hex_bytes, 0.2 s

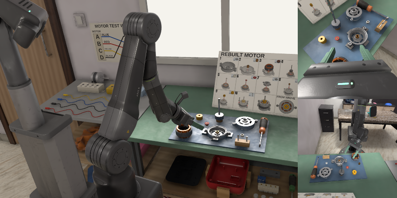R 122 740 1159, 69 68 26, 36 0 -93, 80. Base. Camera 813, -6 45 89, 99 13 0

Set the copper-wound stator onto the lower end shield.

7286F86CB8AB7DB7480EF800800800
